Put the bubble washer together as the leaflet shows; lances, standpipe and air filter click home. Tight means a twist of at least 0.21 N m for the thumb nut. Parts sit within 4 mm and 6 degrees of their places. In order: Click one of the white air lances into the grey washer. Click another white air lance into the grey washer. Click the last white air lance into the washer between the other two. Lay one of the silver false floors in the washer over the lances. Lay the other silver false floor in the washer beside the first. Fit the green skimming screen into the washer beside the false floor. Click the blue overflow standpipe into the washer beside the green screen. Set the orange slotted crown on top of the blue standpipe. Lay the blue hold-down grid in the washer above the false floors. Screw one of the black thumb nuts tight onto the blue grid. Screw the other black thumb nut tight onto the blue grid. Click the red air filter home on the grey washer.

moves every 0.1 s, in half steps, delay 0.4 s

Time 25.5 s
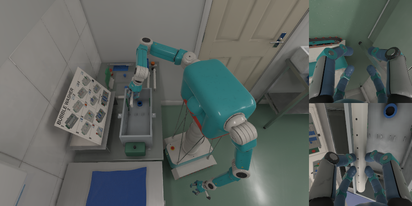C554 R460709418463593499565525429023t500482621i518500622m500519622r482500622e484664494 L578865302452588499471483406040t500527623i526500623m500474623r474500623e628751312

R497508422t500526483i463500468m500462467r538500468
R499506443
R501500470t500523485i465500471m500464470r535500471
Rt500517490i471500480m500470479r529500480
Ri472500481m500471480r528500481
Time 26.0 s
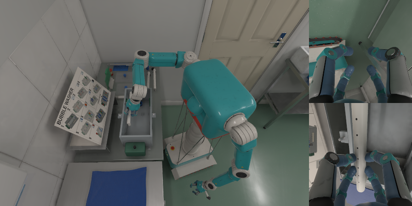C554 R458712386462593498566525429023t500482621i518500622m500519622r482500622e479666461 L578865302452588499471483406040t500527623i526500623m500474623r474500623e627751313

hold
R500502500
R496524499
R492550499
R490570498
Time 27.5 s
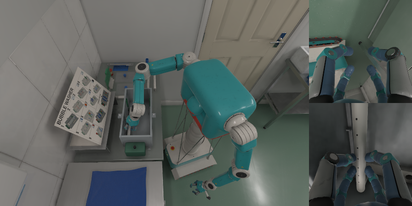C554 R455746380463593496566523428023t500482621i518500622m500519622r482500622e480685453 L577865302452588499471483406040t500527623i526500623m500474623r474500623e627751313

R500496500
Rt500517491i472500480m500471479
R502496502500500502500
R501496504501502504500
R501500504499502504500
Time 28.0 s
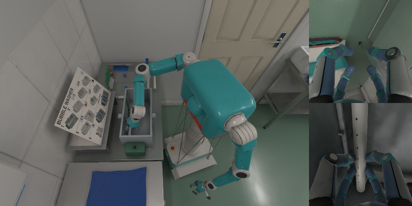C554 R455750380463593495566523428023t500482621i518500622m500519622r482500622e480687453 L578865302452588499471483406040t500527623i526500623m500474623r474500623e628751312

R502504500498500502500
R502508502498500500500
R502506502
R502506500
R500504498502500500500
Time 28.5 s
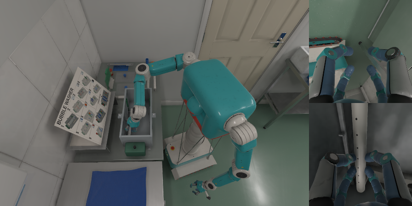C554 R455750380461592495565524428023t500482621i518500622m500519622r482500622e480687453 L578865302452588499471483406040t500527623i526500623m500474623r474500623e628751312

R500502500
hold
hold
Rt500520488i468500476m500468475r532500476
R502498502502500500500t500524484i464500470m500463469r536500470
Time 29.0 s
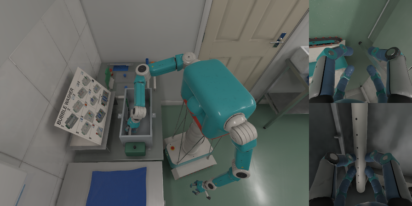C554 R455752380461592495565524428023t500482621i518500622m500519622r482500622e481689453 L578865302452588499471483406040t500527623i526500623m500474623r474500623e628751312

R502502500506500501500t500525483i463500467m500462467r538500467
R500506498508500499500
R500510498508500499500
R500512500506500501500
R500516500504500501500
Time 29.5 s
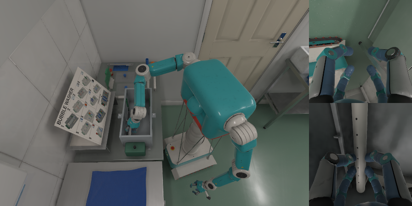C554 R455753380461592495565524428023t500482621i518500622m500519622r482500622e481689453 L578865302452588499471483406040t500527623i526500623m500474623r474500623e628751312

R500516502
R500520502
R500524502
R500524502t500525482i463500468m500462468
R499522504
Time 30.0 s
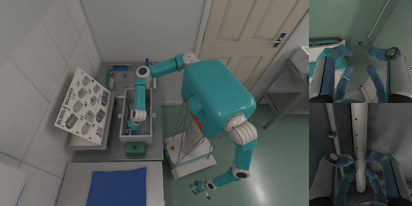C554 R455755379461592500565528429023t500483621i518500622m500519622r482500622e482690449 L578865302452588499471483406040t500527623i526500623m500474623r474500623e628751312

R499512504
R499500504
R499492504
R501484504
hold
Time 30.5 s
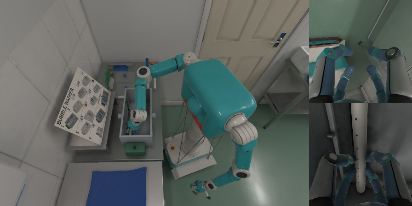C554 R455756379460592500565528429022t500483620i518500621m500518622r482500622e482691449 L578865302452587499471483406040t500527623i526500623m500474623r474500623e628751312

hold
R501484506
hold
Rt500520488i469500478m500469478r531500478
R499488504t500507496i488500494m500488494r512500494
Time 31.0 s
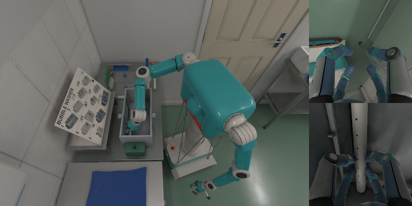C554 R455756379461592500565528429022t500483620i518500622m500519622r482500622e482690449 L577866302452588499471484406040t500527623i526500623m500474623r474500623e628751312

R499490504t500499500i501500500m500501500r499500500
Rt500498500i502500500m500502500r498500500
Rt500497500i503500500m500502500r497500500
R500492502t500496500i503500500m500503500r497500500
Rt500492502i507500500m500506500r493500500
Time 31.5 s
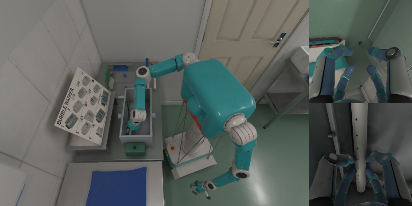C554 R455755379461592500565528429024t500482620i519500622m500519622r481500622e482690449 L578865302452588499471484406040t500527623i526500623m500474623r474500623e628751312

Ri508500500m500507500
Rm500506500r495500501
Rt500498501i503500501m500502500r497500501
hold
R504492501t500500501i498500501m500498500r501500500
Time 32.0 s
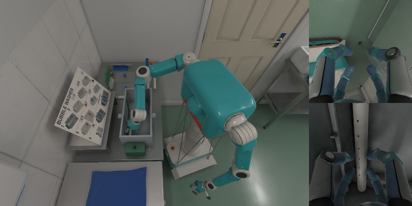C554 R455755380461592501565528429034t500477621i523500622m500524623r477500622e482690450 L578865302452588499471483406040t500527623i526500623m500474623r474500623e628751312

R516466501t500504499i494500498m500494498r507500498
R528434503t500501500i498500500m500498500r501500500
R541406511500500498500
R550392527501500494500
R548404563502500488500e488442559
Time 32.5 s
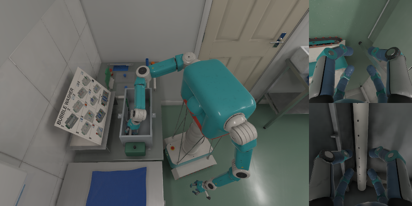C554 R455754380461592500565528429043t500472623i529500623m500529623r472500623e481690450 L577865302452588499471483406040t500527623i526500623m500474623r474500623e628751312

R540430598501500482500
R534450621500500478500
R533464629500500474500
R531468631500498474500
R530470633502498474500
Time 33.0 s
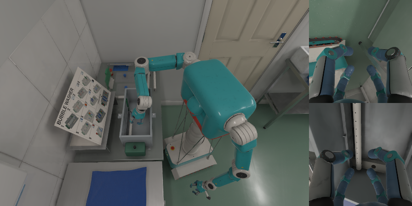C554 R466732386465594500566525429040t500473623i527500623m500527623r473500623e479677458 L578865302452588499471484406040t500527623i526500623m500474623r474500623e628751312

R530474633502500474500
R532478633500500474500
R532484633500500474500
R532492633500500474500
R531500631500500474500
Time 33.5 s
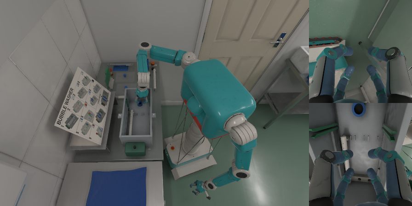C554 R476721423488599500570509430040t500473623i527500623m500527623r473500623e483671492 L578865302452588499471483406040t500527623i526500623m500474623r474500623e628751312

R529508629500500474500
R528528624500500476500
R525552616500500478500
R523572605499500480500
R522582597501500482500
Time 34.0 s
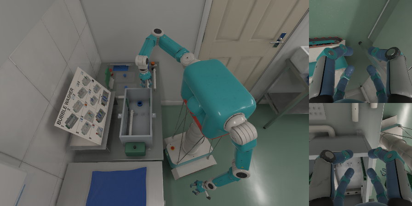C554 R485719459512599500570492429040t500473623i527500623m500527623r473500623e504664523 L578865302452588499471483406040t500527623i526500623m500474623r474500623e628751312

R518580584500500486500
R515572569500500488500
R512558551502500490500
R508542534501500494500
R505522517
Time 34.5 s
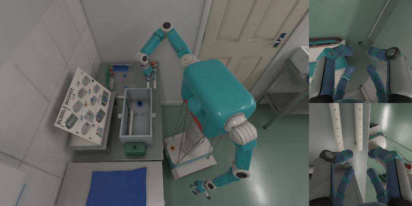C554 R492736489531595500567478429040t500473623i527500623m500527623r473500623e523659535 L578865302452588499471483406040t500527623i526500623m500474623r474500623e628751312

R501506506
hold
hold
R504512499500498500500
R510526500500496498500
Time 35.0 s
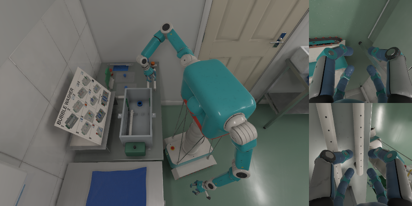C554 R495748499537593500566473429040t500473623i527500623m500527623r473500623e525661536 L578865302452588499471483406040t500527623i526500623m500474623r474500623e628751312

R514534500
R512532502
R512528500
R510522500e492504497
R506512499
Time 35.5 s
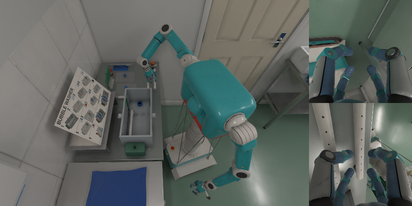C554 R496752499538592501567473431040t500473623i527500623m500527623r473500623e524663536 L578865302452588499471483406040t500527623i526500623m500474623r474500623e628751312

hold
hold
hold
R502496502502500502500t500507500i491500500m500492500r508500500
Rt500511500i488500500m500489500r512500500
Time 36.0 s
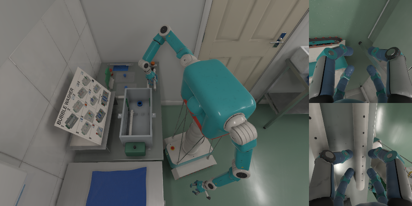C554 R498758499538593501567473431040t500473623i527500623m500527623r473500623e522665536 L578865302452588499471483406040t500527623i526500623m500474623r474500623e628751312

R500498502t500511500i489500500m500489500
R500498502t500508496i486500493m500487494r514500493
Rt500519488i470500479m500471481r529500480
Rt500527479i460500465m500461467r538500467
R500494500t500528479m500462466r539500466
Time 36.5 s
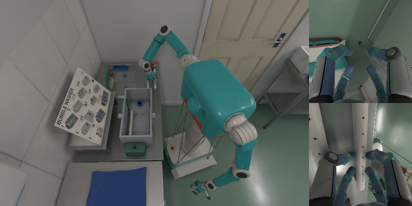C554 R499758499537593501567474431028t500480623i521500624m500521623r479500624e522664536 L578865302452588499471483406040t500527623i526500623m500474623r474500623e628751312

R501466496t500526481i461500466m500461466
R499432492500498500500i461500465r539500465
R497400479t500526481
R494382464
R492376450
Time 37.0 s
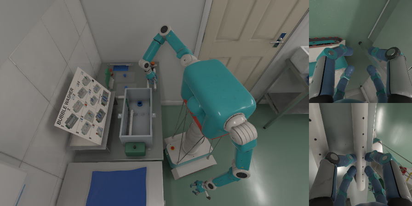C554 R499757499537593501567474430022t500483621i518500623m500519623r482500623e523664536 L578865302452588499471483406040t500527623i526500623m500474623r474500623e628751312

R492380442
R491384436
R490392427
R485414408
R482440389
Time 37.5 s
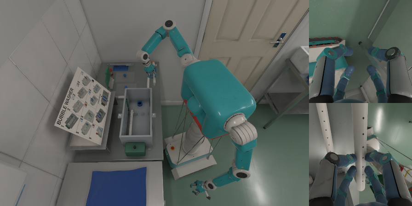C554 R497729490536593501567475431022t500483621i518500623m500519623r482500623e527655536 L578865302452588499471483406040t500527623i526500623m500474623r474500623e628751312

R478464377e390534429
R479480371e393530413
R480486369500502500500e403524402
R479486371
R477486370
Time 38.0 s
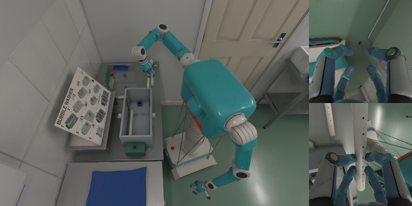C554 R492706465536593501567474431022t500483621i518500623m500519623r482500623e512659529 L578865302452588499471483406040t500527623i526500623m500474623r474500623e628751312

R479490371
R479500371498502500500
R479508371e466506379
R479518373e476506376
R481524375e488510380
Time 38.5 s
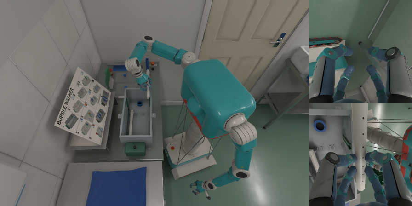C554 R486703430537593501567474430022t500483621i518500623m500519623r482500623e487665501 L578865302452588499471483406040t500527623i526500623m500474623r474500623e628751312

R482526389500502502500
R483522406
R488516427
R491512448
R494506473
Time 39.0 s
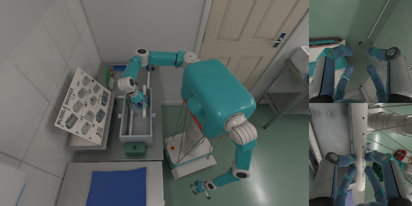C554 R480708396537593501566474429022t500483621i518500623m500519623r482500623e479668467 L578865302452588499471483406040t500527623i526500623m500474623r474500623e628751312

hold
hold
hold
R504524499498502500500
R509552497496502497500
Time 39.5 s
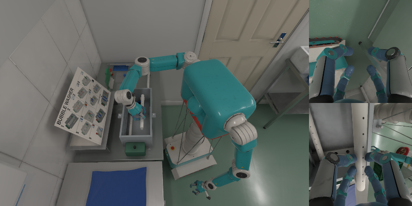C554 R477712381536593500566475429022t500483621i518500623m500519623r482500623e480670449 L578865302452588499471483406040t500527623i526500623m500474623r474500623e628751312

R511572496497500493500
R511580496497500493500e500542500
R511584496497502495500e501544504
R509582497496502497500
R506578499496500499500
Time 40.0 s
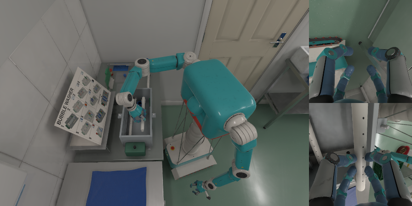C554 R478719380538593498565473429022t500483621i518500623m500519623r482500622e480673450 L578865302452588499471483406040t500527623i526500623m500474623r474500623e628751312

R502570500496500501500
R500556502
R500540502498500500500
R500520500
hold
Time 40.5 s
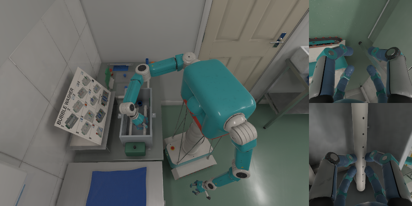C554 R480742379540591495564468430022t500483621i518500623m500519623r482500622e481686450 L577865302452588499471483406040t500527623i526500623m500474623r474500623e628751312

hold
hold
hold
R502500500502500498500
R504504501
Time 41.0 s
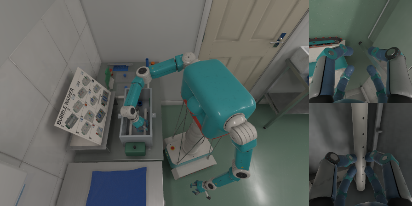C554 R480750380541591494564467430022t500483621i518500623m500519623r482500622e482692450 L578865302452588499471483406040t500527623i526500623m500474623r474500623e628751312

R504506501
R502506502498500500500
R500508502
R500508502
R502506500
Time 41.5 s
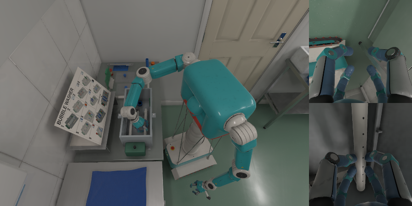C554 R481750380541591495564468430022t500483621i518500623m500519623r482500622e482692450 L578865302452588499471483406040t500527623i526500623m500474623r474500623e628751312

R502504500502500500500
hold
R500498500
hold
hold
